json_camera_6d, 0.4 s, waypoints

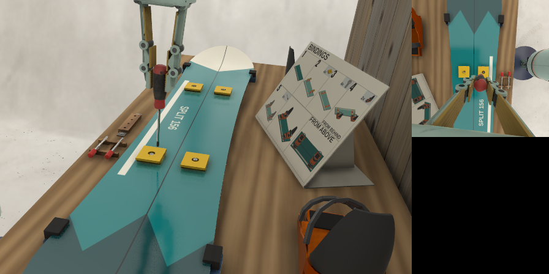R -101 -131 842, -9 90 44, -95 -20 22, 32. Base. Camera 483, 7 -89 -46
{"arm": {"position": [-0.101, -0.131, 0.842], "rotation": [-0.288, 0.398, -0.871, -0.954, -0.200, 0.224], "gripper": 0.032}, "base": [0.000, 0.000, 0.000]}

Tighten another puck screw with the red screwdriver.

{"arm": {"position": [-0.087, -0.129, 0.840], "rotation": [0.344, 0.439, -0.830, -0.935, 0.081, -0.345], "gripper": 0.024}, "base": [0.000, 0.000, 0.000]}
